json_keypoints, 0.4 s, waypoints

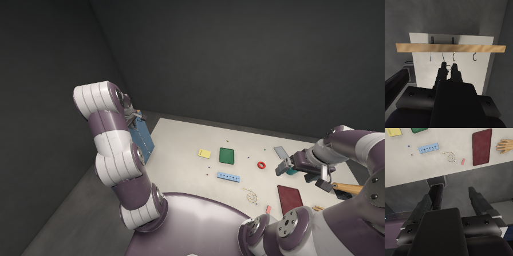R 294 -310 556, 0 0 -100, 0 -100 0, 94. L 431 491 473, 16 23 -96, 98 -14 13, 14. Base. Camera 18 20 1045, 64 16 -75, 24 -97 0
{"right": {"points": [293.8, -309.8, 675.8, 293.7, -252.9, 555.8, 293.7, -366.9, 555.8]}, "left": {"points": [411.8, 463.9, 588.3, 447.8, 489.0, 475.3, 414.6, 493.7, 470.8]}, "base": [0.0, 0.0, 0.000]}

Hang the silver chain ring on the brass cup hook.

{"right": {"points": [293.4, -310.1, 675.8, 293.4, -253.0, 555.9, 293.4, -367.0, 555.8]}, "left": {"points": [419.2, 466.7, 587.8, 448.8, 493.2, 474.2, 429.2, 496.2, 471.5]}, "base": [0.3, 0.0, 0.000]}
